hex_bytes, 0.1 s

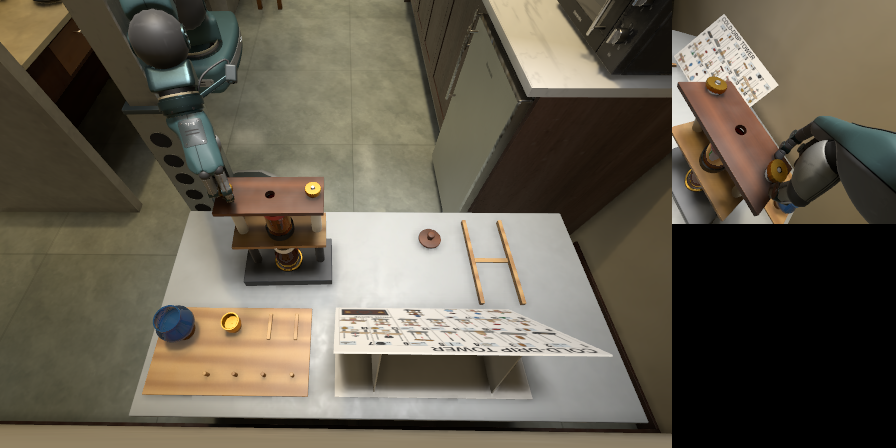R -204 460 364, 0 100 -1, 30 -1 -95, 17, tips 8 24 124, 23 68 126, 6 44 70. Base. Camera 787, 0 85 53, 100 1 0

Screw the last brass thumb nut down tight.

800800800800800800EF880681E7FB8007E87FB800800800800800800
